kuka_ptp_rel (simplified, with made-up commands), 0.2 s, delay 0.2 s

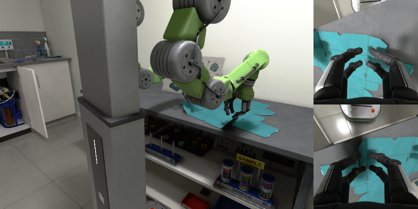R joints -1 -30 69 72 141 140 42, 429 -129 76, 1 25 -97, 1 97 25, 16, tips 18 -16 146, 18 16 146, -18 16 147, -18 -7 143. L joints -1 -23 56 80 136 148 37, 432 126 75, 0 -26 -97, 0 97 -26, 15, tips 18 15 146, 18 -15 147, -18 -15 147, -18 10 144. Torso joints 715. Base. Camera -358 -582 421, 57 75 -34, 80 -61 0

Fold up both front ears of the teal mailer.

R: PTP_REL {A1 4.30, A2 -0.46, A3 0.24, A4 -1.77, A5 1.02, A6 -1.66, A7 -3.47}
R: GRIP(31.2)
R: SET_thumb({thumb_x 0.0, thumb_y -1.1, thumb_z 0.0})
R: SET_index({index_x 0.0, index_y 1.0, index_z 0.0})
R: SET_middle({middle_x 0.0, middle_y 1.0, middle_z 0.0})
R: SET_ring({ring_x 0.0, ring_y -3.7, ring_z 0.4})
L: PTP_REL {A1 4.20, A2 -0.02, A3 -0.56, A4 -1.00, A5 0.39, A6 -0.99, A7 -3.84}
L: GRIP(30.8)
L: SET_index({index_x 0.0, index_y -1.0, index_z 0.0})
L: SET_middle({middle_x 0.0, middle_y -1.5, middle_z 0.0})
L: SET_ring({ring_x 0.0, ring_y 7.3, ring_z 1.7})
SET_torso({t1 -1.8})
